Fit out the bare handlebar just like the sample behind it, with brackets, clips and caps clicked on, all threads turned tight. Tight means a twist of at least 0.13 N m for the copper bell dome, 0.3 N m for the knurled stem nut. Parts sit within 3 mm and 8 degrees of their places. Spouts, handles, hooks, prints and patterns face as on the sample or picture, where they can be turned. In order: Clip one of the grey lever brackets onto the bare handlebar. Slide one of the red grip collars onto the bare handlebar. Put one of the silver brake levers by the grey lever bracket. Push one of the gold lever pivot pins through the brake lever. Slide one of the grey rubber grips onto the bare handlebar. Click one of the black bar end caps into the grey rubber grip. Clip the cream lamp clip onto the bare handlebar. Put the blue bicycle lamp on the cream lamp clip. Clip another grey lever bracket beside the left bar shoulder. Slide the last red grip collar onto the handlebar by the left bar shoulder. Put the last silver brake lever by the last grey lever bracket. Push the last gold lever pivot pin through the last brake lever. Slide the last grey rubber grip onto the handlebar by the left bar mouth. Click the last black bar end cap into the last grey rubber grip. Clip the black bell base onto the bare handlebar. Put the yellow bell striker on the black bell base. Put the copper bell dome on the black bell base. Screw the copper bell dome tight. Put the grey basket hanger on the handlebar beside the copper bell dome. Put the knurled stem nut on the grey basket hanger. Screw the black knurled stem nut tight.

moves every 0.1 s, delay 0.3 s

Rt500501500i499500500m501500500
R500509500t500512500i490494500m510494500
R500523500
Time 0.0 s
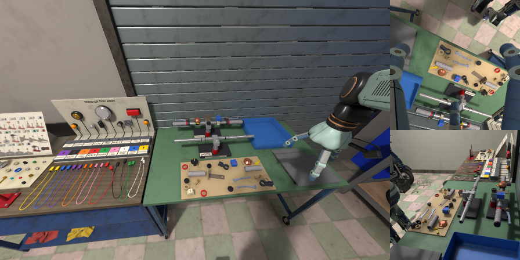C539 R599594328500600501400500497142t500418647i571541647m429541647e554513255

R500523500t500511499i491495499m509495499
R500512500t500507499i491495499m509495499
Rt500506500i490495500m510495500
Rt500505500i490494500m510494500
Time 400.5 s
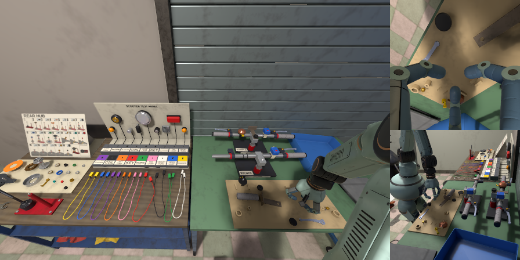C539 R623662318510599499488503599033t500476632i521512632m479512632e579529283

R520511485500506504500
R514512490500504502500
R508512495500502501500
R503508498
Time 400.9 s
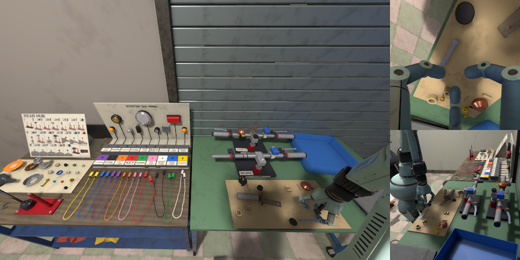C539 R633666310502600499501501600033t500476632i521512632m479512632e590533282

R501503499
hold
hold
R499514499499501499500
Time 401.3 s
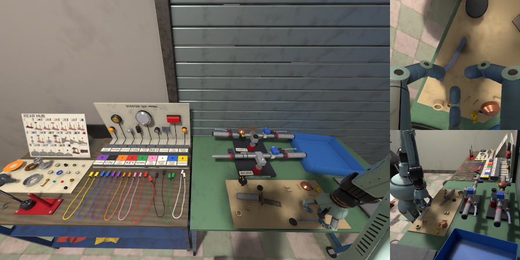C539 R637671307499600499505501600033t500476632i521512632m479512632e595537283

R498528498
R498530498
R499523499
R499513499
R500504500
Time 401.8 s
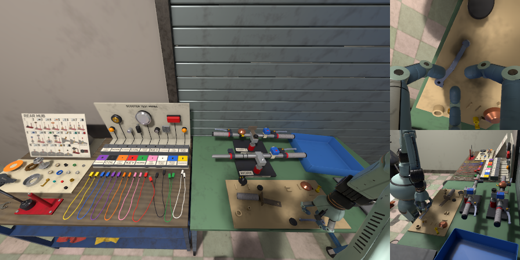C539 R637677307500600498506502600033t500476632i521512632m479512632e598540285

hold
hold
hold
R500501500
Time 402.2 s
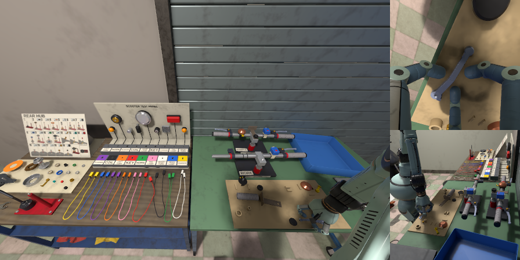C539 R637683307500600498506502600033t500476632i521512632m479512632e600544287

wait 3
R500501500
hold
R500501500
Rm500500501
Ri500500501
hold
Rt500505500i496498501m504498501
hold
Ri496498500m504497500
Rt500503500i495497500m505497500
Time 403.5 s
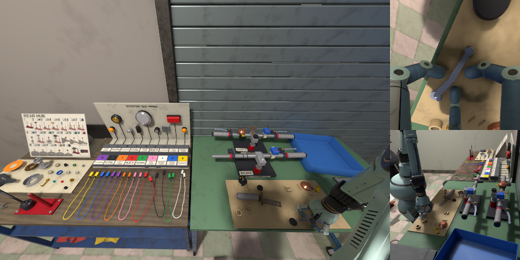C539 R637684307500600498506502600032t500476632i521512632m479512632e600544288

Rt500503500m505497500
Rt500503500i496497500
Rt500504500i496497500m505497500
Rt500504500i496497500m504497500
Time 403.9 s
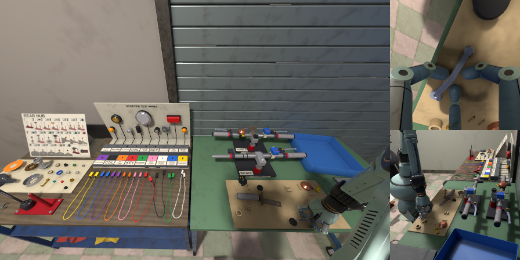C539 R637684307500600498506502600023t500481632i517510633m483510633e600544288

Rt500504500i496498500m504497500
Rt500499500i495498500m501500500
Rt500501498i498499498m502499498
Rt500503498i497498497m505497497
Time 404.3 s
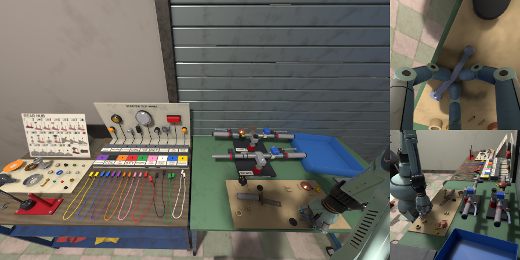C539 R637684307500600498506502600013t500485633i513507633m487507633e600544288

R500501500t500504498m504497497
R500497500
R500492500i499498499
R500487500i499497499
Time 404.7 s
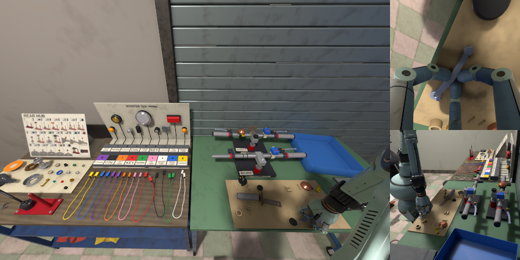C539 R637684307500600498506502600011t500485632i510506632m489507632e601544288

R500485500m501497499
R500490500
hold
hold
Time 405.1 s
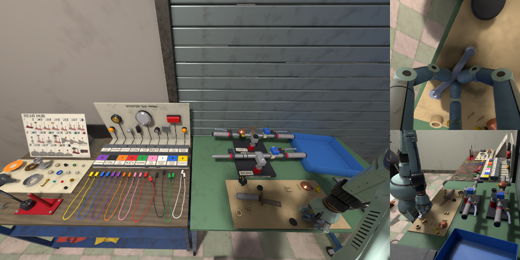C539 R637681307500600498506502600009t500486632i509507631m490507632e599542286

hold
R502492512501504501500
R503484525501509502500i500497499
R505486535502514504500
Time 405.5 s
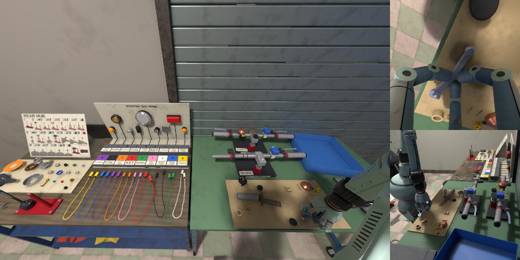C539 R637678307500600498506502600009t500486632i509507632m490507632e598541285

R506492541502519505500
R507496544502521506500
R506498544502520506500
R504506534502514504500
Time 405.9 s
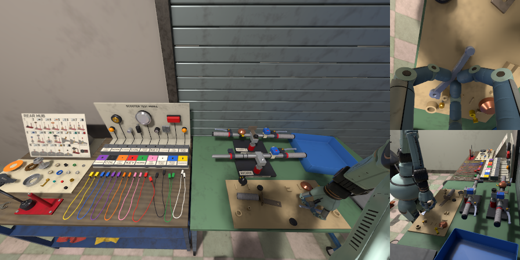C539 R638673318496600500521501598009t500486632i509506632m490507632e597541287

R503513523502508502500i501497500m500496499
R501511511
hold
R500500500500500500500
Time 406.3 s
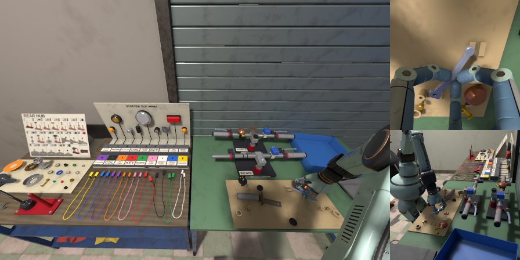C539 R640673334489599504544501590009t500486632i509506632m490507632e599548293

hold
hold
R502508500
R503515499
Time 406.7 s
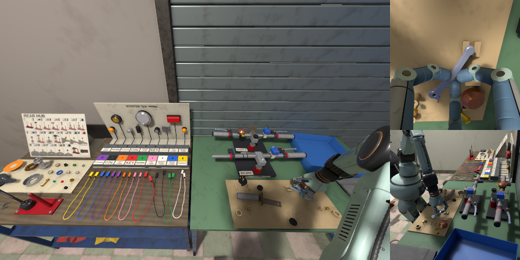C539 R640676337489599504547501589010t500485633i510506632m490506632e601551295

R503516499
R502511500
R501506500
hold
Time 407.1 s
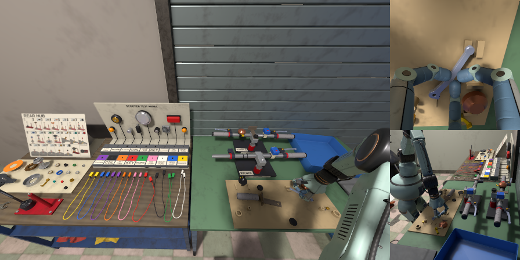C539 R641679336489599504546501589010t500485633i510506632m490506632e602554296

hold
R500500500
hold
hold
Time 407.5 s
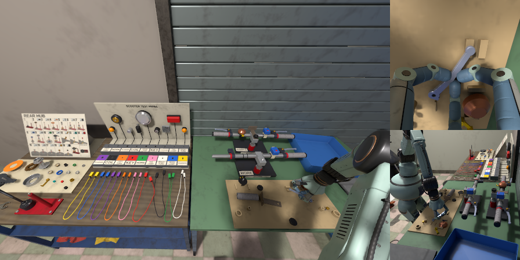C539 R641682337489599505546501589009t500485632i510506632m490506632e603555296

hold
R500500500
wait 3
Rt500503498i500498499m500498499
Rt500501500i500499500m500499500
Rt500499500i501501500m499501500
Rt500496500i503502500m497502500
hold
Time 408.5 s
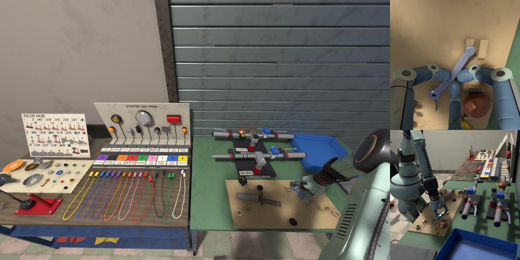C539 R641681336489599505546501589010t500485632i510506632m490506632e603555296

hold
Rt500501500i503501500m497501500
Rt500501500
R499501500
